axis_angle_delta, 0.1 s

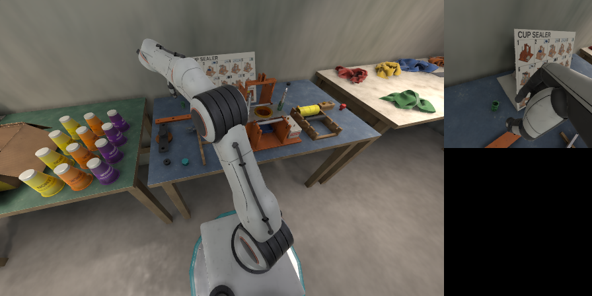R 814 166 154, 25 16 -95, 60 -80 2, 23, tips 21 35 177, 22 98 178, 9 62 105, -14 57 94, -30 55 84. Base. Head -15 50. Camera 16 137 587, 62 -17 -77, -26 -97 0

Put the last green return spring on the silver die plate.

position: 3.2 0.0 -3.1; rotation: -0.06 -0.16 -0.99 5.6; gripper: 2.3; thumb: 0.0 0.1 0.0; index: 0.0 0.0 0.0; middle: 0.0 0.1 0.0; ring: 0.0 0.0 0.0; little: 0.0 0.0 -0.1
base: 0.0 0.0 0.0
head: 0.1 -0.1
